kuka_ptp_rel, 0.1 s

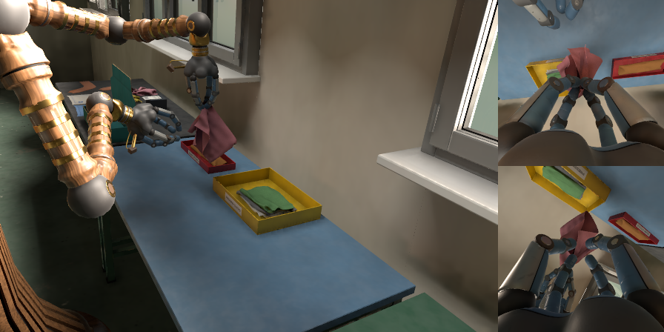R joints 52 26 -118 126 -34 -86 -12, 571 45 298, 88 7 -47, 4 97 23, 32, tips 0 -26 179, 26 0 179, 0 26 179, -25 0 179. L joints 32 74 -82 100 72 -98 13, 698 77 390, 7 0 -100, -61 79 -5, 4, tips 0 10 180, 13 -2 180, -1 -14 178, -17 -1 178. Torso joints 548. Base. Camera 104 -1315 808, 46 79 -40, 88 -48 6

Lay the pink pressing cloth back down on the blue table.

R: PTP_REL {A1 -0.19, A2 -1.17, A3 0.49, A4 -0.98, A5 -1.46, A6 1.31, A7 2.60}
L: GRIP(0.0)
